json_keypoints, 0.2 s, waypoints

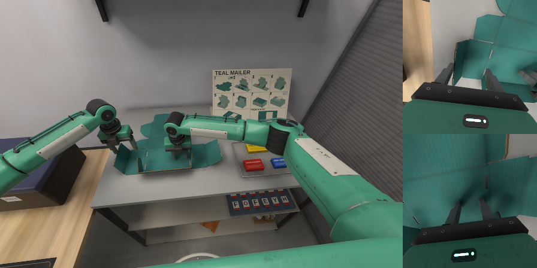R 585 46 15, 1 1 -100, 2 -100 -1, 45. L 597 276 81, 0 -5 -100, 2 -100 5, 76. Base. Head -6 46. Camera 130 -7 626, 69 -7 -72, -10 -100 0
{"right": {"points": [584.0, 45.7, 134.7, 584.1, 78.6, 14.9, 585.2, 14.0, 14.6]}, "left": {"points": [597.4, 282.6, 200.8, 598.0, 228.3, 83.5, 595.8, 324.3, 78.4]}, "base": [0.0, 0.0, 0.000], "head": [-0.100, 0.799]}

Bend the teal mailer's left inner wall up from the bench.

{"right": {"points": [584.3, 43.7, 117.3, 583.7, 78.2, -2.1, 584.8, 13.9, -3.3]}, "left": {"points": [609.8, 277.7, 206.5, 610.6, 220.8, 90.7, 609.3, 315.4, 83.1]}, "base": [-0.1, -0.1, 0.000], "head": [-0.098, 0.799]}
